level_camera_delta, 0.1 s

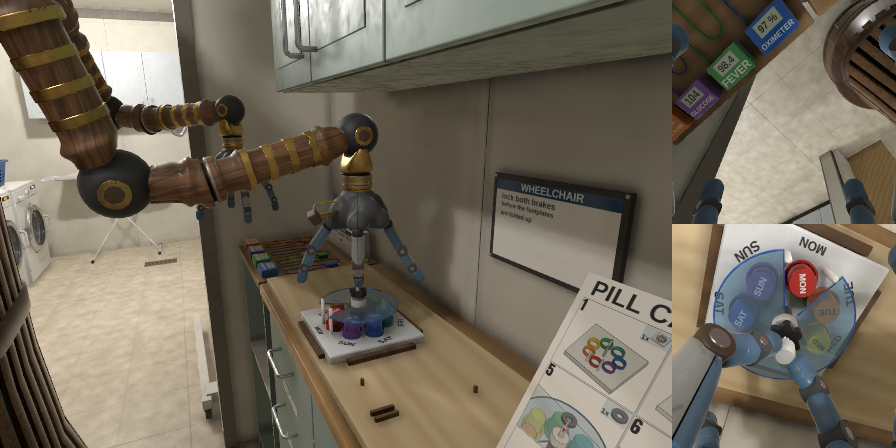R 37 317 784, 0 100 0, 5 0 100, 14, tips 0 -16 178, 116 0 177, 1 17 178, -123 0 175. L -293 257 1175, 0 100 0, 43 0 -90, 195, tips 0 110 179, 110 0 179, 0 -110 179, -110 0 179. Base. Camera 457, -1 25 97, 100 3 0

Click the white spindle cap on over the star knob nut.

R500507500500500500486t500513493i500500500m500479488r493500495 L500500500500500500500 B500500500
